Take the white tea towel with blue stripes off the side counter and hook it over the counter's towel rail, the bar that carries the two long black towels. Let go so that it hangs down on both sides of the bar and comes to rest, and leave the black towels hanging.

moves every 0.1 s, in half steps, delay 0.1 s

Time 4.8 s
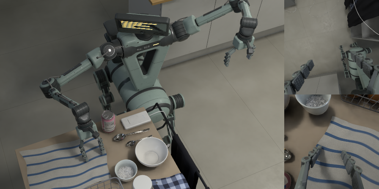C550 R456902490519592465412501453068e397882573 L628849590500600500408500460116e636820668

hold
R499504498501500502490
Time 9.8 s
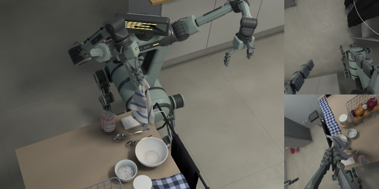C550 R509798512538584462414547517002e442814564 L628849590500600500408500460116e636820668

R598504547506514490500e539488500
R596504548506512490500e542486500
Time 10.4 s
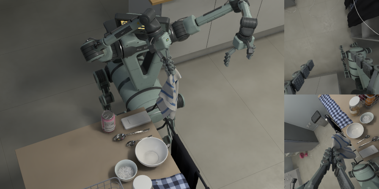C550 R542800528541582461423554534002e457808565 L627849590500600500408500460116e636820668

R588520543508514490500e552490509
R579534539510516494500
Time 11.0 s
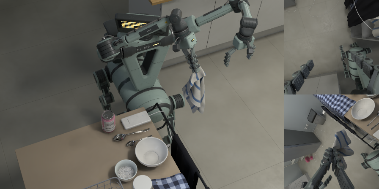C550 R568812541538585465435552556002e474807566 L628849590500600500408500460116e636820668

R528598516524522509500e527520484
R516600507523522512500e524526478
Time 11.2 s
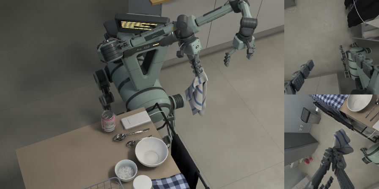C550 R572822544534589470439546565002e477810564 L628849590500600500408500460116e636820668

R503604498522520513500e517532474
R495606496520520514500e512536474
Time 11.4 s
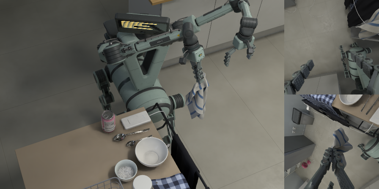C550 R574834545528593475444537574002e480812562 L628848590500600500408500460116e636820668

R491606493521520516500e512538474
R491604493519520517500
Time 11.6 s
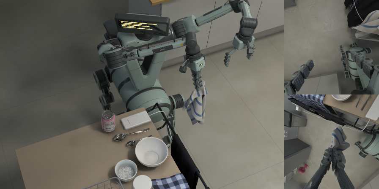C550 R574846544521596480448528581002e481816559 L628849590500600500408500460116e636820668

R494596494516520516500
R494584494515518514500
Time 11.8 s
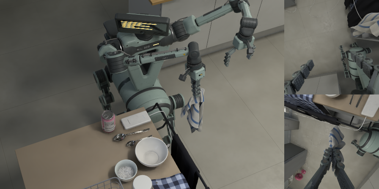C550 R573857543514598486453519586002e483821556 L628849590500600500408500460116e636820668

R495560496511512510500
R496538498506506506500
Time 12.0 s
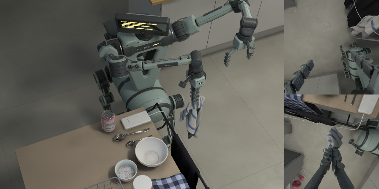C550 R573867543507599491459511590002e485825554 L628849590500600500408500460116e636820668

R498516501
R500504500501502502500
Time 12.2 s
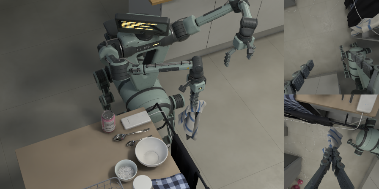C550 R572872543505600494461508592002e486827553 L628849590500600500408500460116e636820668

hold
R500500500500500500500
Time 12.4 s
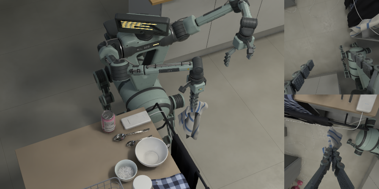C550 R572872543504600494461507592002e486827553 L628849590500600500408500460116e636820668

hold
hold
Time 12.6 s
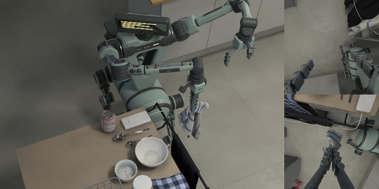C550 R572872543504600494461507592002e486827553 L628849590500600500408500460116e636820668

R500498500
hold
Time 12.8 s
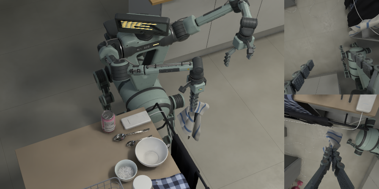C550 R572872543504600494461507592002e486827553 L628849590500600500408500460116e636820668

hold
hold
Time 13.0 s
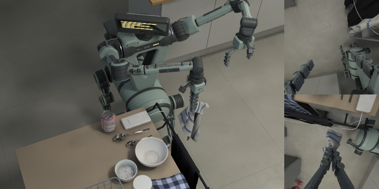C550 R572872543504600494461507592002e486827553 L628849590500600500408500460116e636820668

hold
hold
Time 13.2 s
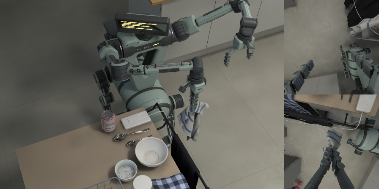C550 R572872543504600494461507592002e486827553 L628849590500600500408500460116e636820668

hold
hold
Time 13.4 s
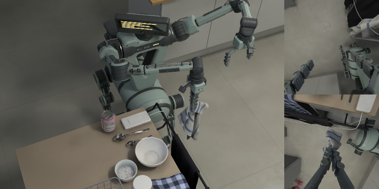C550 R572872543504600494461507592002e486827553 L628849590500600500408500460116e636820668

hold
hold
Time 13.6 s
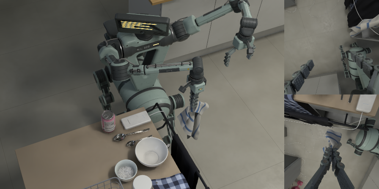C550 R572872543504600494461507592002e486827553 L628849590500600500408500460116e636820668

hold
hold
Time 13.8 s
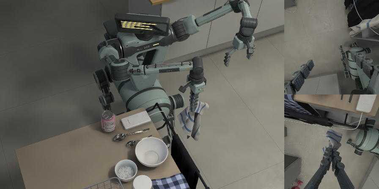C550 R572872543504600494461507592002e486827553 L628849590500600500408500460116e636820668

hold
hold
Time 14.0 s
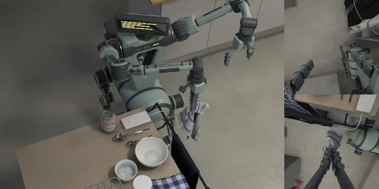C550 R572872543504600494461507592002e486827553 L628849590500600500408500460116e636820668

hold
hold
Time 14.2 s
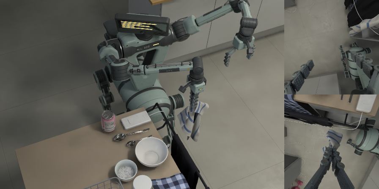C550 R572872543504600494461507592002e486827553 L628849590500600500408500460116e636820668

hold
hold
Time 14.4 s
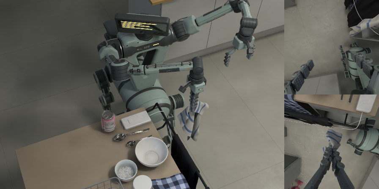C550 R572872543504600494461507592002e486827553 L628849590500600500408500460116e636820668

hold
hold
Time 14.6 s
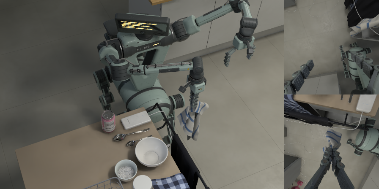C550 R572872543504600494461507592002e486827553 L628849590500600500408500460116e636820668

hold
hold
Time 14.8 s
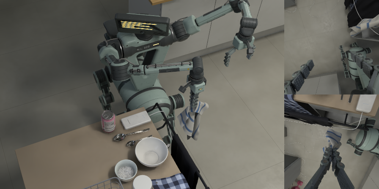C550 R572872543504600494461507592002e486827553 L628849590500600500408500460116e636820668

hold
hold
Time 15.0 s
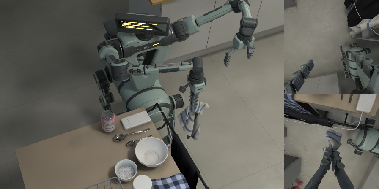C550 R572872543504600494461507592002e486827553 L628849590500600500408500460116e636820668

hold
hold
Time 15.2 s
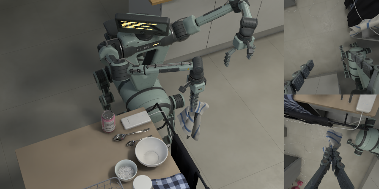C550 R572872543504600494461507592002e486827553 L628849590500600500408500460116e636820668

hold
hold
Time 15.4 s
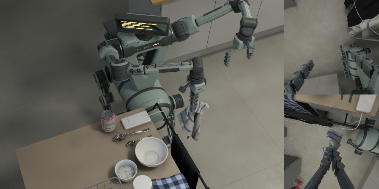C550 R572872543504600494461507592002e486827553 L628849590500600500408500460116e636820668

hold
hold
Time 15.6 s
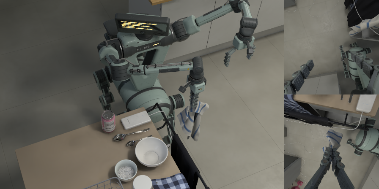C550 R572872543504600494461507592002e486827553 L628849590500600500408500460116e636820668

hold
hold
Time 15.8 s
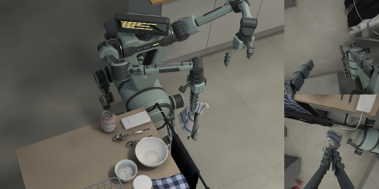C550 R572872543504600494461507592002e486827553 L628849590500600500408500460116e636820668

hold
hold
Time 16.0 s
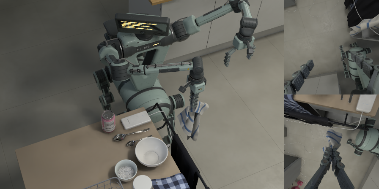C550 R572872543504600494461507592002e486827553 L628849590500600500408500460116e636820668

hold
hold
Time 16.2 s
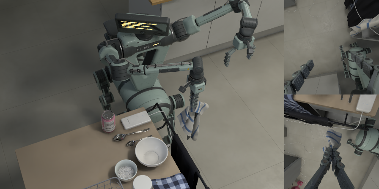C550 R572872543504600494461507592002e486827553 L628849590500600500408500460116e636820668

hold
hold
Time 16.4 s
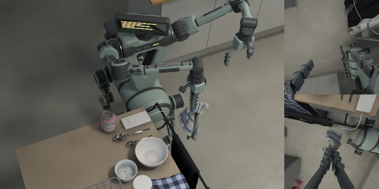C550 R572872543504600494461507592002e486827553 L628849590500600500408500460116e636820668

hold
hold
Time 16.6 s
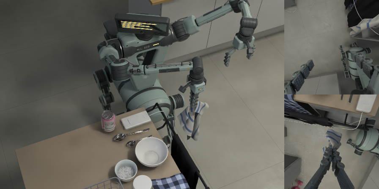C550 R572872543504600494461507592002e486827553 L628849590500600500408500460116e636820668

hold
hold
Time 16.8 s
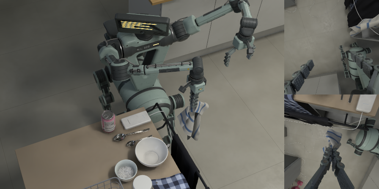C550 R572872543504600494461507592002e486827553 L628849590500600500408500460116e636820668

hold
hold
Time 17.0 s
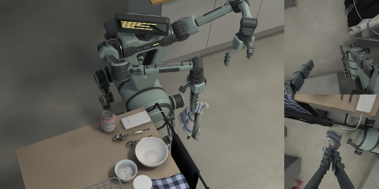C550 R572872543504600494461507592002e486827553 L628849590500600500408500460116e636820668

hold
hold
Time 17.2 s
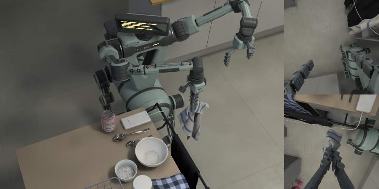C550 R572872543504600494461507592002e486827553 L628849590500600500408500460116e636820668

hold
hold
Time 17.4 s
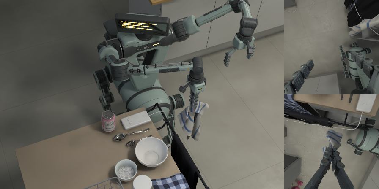C550 R572872543504600494461507592002e486827553 L628849590500600500408500460116e636820668

hold
R491506496
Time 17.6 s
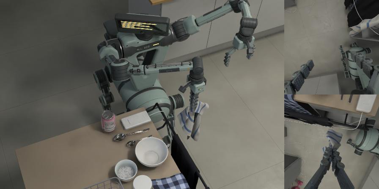C550 R572872543504600494461507592002e486827553 L628849590500600500408500460116e636820668

R480516493e477502493
R466528485503500501500e462508488
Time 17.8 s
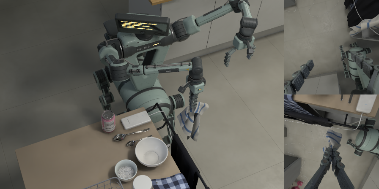C550 R571873542504600494461507592002e486827552 L628849590500600500408500460116e636820668

R451536480
R442544476503500501500
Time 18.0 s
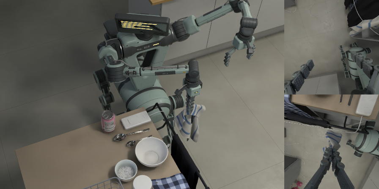C550 R566877540504600495461507592002e482828551 L628849590500600500408500460116e636820668

R438546474504500502500
R436544475504498502500
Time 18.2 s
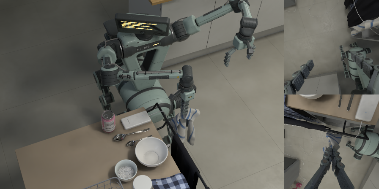C550 R560882538504600495461506592002e475831549 L628849590500600500408500460116e636820668

R436538475504498502500
R435528473505500504500e446514495
